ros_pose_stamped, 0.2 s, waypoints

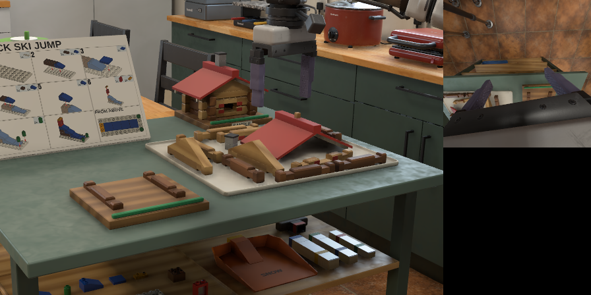R 423 505 276, 0 0 -100, 0 100 0, 110. Base. Camera -418 1427 545, 70 -65 -28, -68 -74 2
pose: {position: {x: 0.4229, y: 0.5045, z: 0.2761}, orientation: {x: 0.000, y: 1.000, z: 0.000, w: 0.002}}
gripper: {position: 0.1100}
base: {forward: 0.0000, left: 0.0000, turn_left: 0.000}

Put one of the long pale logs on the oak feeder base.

pose: {position: {x: 0.4230, y: 0.5049, z: 0.2758}, orientation: {x: 0.000, y: 1.000, z: 0.000, w: 0.001}}
base: {forward: 0.0239, left: -0.0272, turn_left: 0.043}
